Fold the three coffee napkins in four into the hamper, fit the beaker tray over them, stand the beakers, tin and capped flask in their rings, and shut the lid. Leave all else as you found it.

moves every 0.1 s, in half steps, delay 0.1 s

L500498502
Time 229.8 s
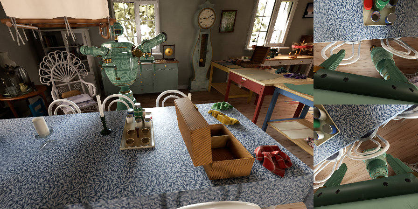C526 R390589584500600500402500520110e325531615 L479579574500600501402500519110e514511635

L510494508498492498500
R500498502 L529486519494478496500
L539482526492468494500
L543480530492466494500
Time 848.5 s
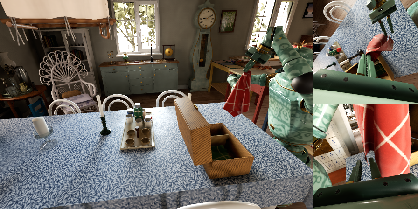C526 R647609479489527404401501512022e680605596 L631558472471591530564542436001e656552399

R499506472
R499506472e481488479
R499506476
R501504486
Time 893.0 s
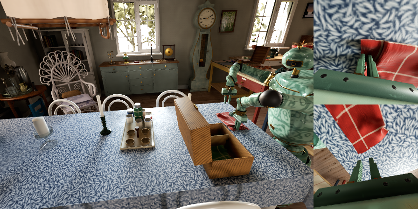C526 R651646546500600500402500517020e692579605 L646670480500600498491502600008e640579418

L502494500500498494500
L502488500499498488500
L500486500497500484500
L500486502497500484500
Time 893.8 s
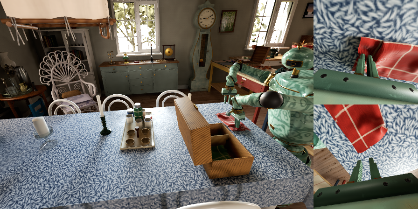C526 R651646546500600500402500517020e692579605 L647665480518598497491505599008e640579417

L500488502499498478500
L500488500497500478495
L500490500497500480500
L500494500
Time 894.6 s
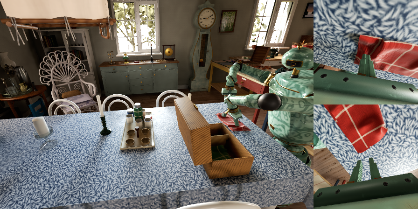C526 R651646546500600500402500518021e692579605 L646662481536593495491509599000e639583418

R499494476500520500500 L504466460507520516500
R499494470500524500500 L506462454507524520500
R499494470500524500500 L506462456507524520500
R499496472500522500500 L504462458505524520500
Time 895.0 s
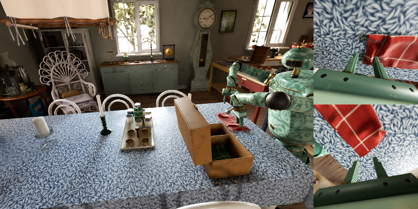C526 R651646541500600500405500532040e689577602 L647656472524597495505503600040e641577409

R499496474500522500500 L504462458505524520500
R499494474500522500500 L506462458505524518500
R499492472500522500500 L506462458507524518500
R499494472500524500500 L506462458507524518500
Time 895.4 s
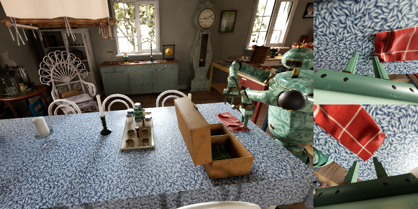C526 R650645535500600500412500547040e685574597 L648647463509600497523500597040e646571397

R501496468500524500500 L502464456507526518500
R500500460500524502500 L498472454507528516500
R500502454502524502500 L496482452509530514500
R502502450502524500500 L492484450511530514500
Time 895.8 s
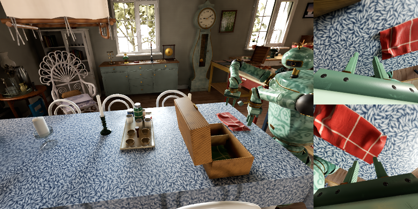C526 R650644527500600500422499563040e680571591 L648641454497600503542498591040e654570383

R502500458500522500500 L494486458511524512500
R503500476 L499492478504514506500
L500498496500504502500
R500500502 L500500502
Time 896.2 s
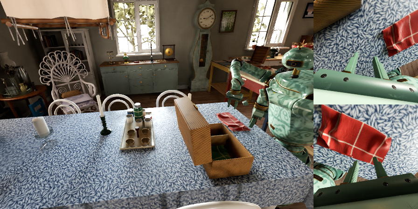C526 R650645520500600501430499572040e676568583 L646639447491599510555496583040e662576370

hold
R502498492500504502500 L500496492502504502500
R501500472500514502500 L497490474506516508500
R500502456502522500500 L494486458511526512500
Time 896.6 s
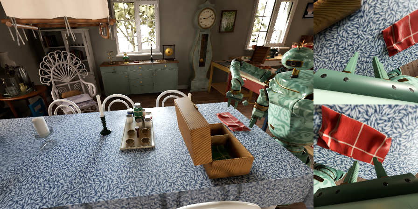C526 R650645518499600501433499575040e675567581 L646638445489599513559496580040e665578367

R502502450502524500500 L494484450511530514500
R502502450500524502500 L496482452511532514500
R500502452500526502500 L496482454511532514500
R502502450500526502500 L496484452511530512500
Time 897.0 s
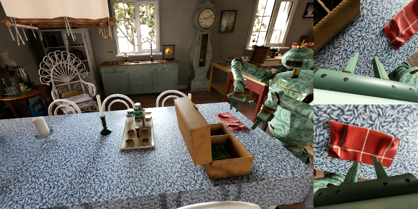C526 R649645507499600502449498586040e670564570 L644634435484596525577496564040e680587354

R502502450500524502500 L494482452511530512500
R502502450500524500500 L494482452511530514500
R500502452500526500500 L496482454511530514500
R500508448502526502500 L498486460511526512500
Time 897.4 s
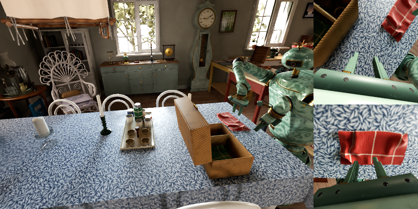C526 R649646498499600503463497593040e668562561 L643631426483592535588498548040e692593349

R501524440500524502500 L499492478
R501536434500522502500 L500498494500504502500
R501540432500522500500
R501532442500518500500
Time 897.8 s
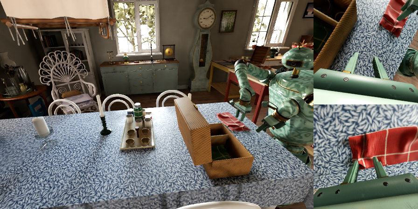C526 R649652484499600504481496598040e665563547 L643630422483590540592500539040e700596347

R503518468500510502500
R502504490
hold
R500498500498500500500
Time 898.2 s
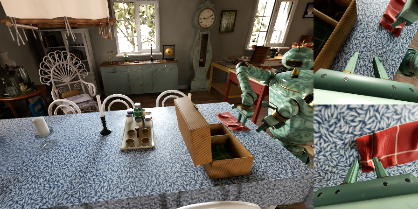C526 R649655478499600505488495599040e664566537 L643630422482590540592500539040e699596347

R500504500
R496518500498502500500
R492530498498504500500
R492534498
